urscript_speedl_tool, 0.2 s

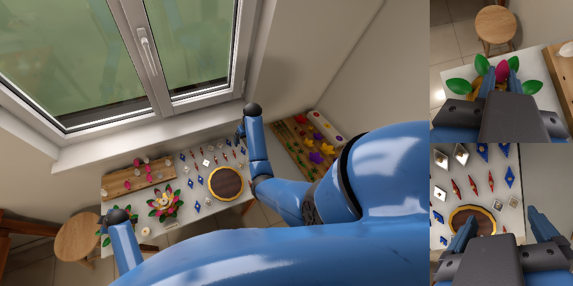R 160 741 507, 0 100 0, 94 0 33, 94. L -510 864 124, -63 78 5, 10 1 100, 24. Base. Camera 1705, 0 83 56, 100 0 0

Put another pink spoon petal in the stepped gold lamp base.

speedl(in_tool([0.000, 0.000, 0.000, 0.00, 0.00, 0.00]), a=5) # right
rq_move(0) # right
speedl(in_tool([-0.001, -0.004, 0.000, 0.00, 0.00, 0.00]), a=5) # left
rq_move(154) # left
set_base([0.000, 0.000, 0.00])
